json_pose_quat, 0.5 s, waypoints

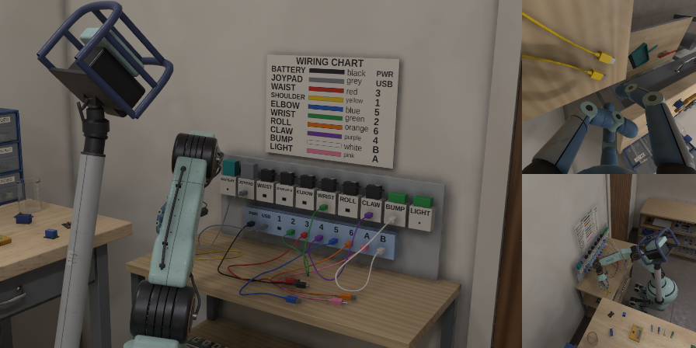R 401 356 82, -41 33 -85, -66 54 52, 29, tips 0 29 102, 17 9 147, -17 9 146. Base. Camera -942 -800 652, 83 51 -22, 53 -85 1
{"arm": {"position": [0.401, 0.356, 0.082], "rotation": [0.118, 0.410, -0.870, -0.245], "gripper": 0.029, "thumb": [0.000, 0.029, 0.102], "index": [0.017, 0.009, 0.147], "middle": [-0.017, 0.009, 0.146]}, "base": [0.000, 0.000, 0.000]}

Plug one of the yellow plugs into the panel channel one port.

{"arm": {"position": [0.399, 0.359, 0.061], "rotation": [0.127, 0.436, -0.857, -0.243], "middle": [-0.017, 0.010, 0.146]}}
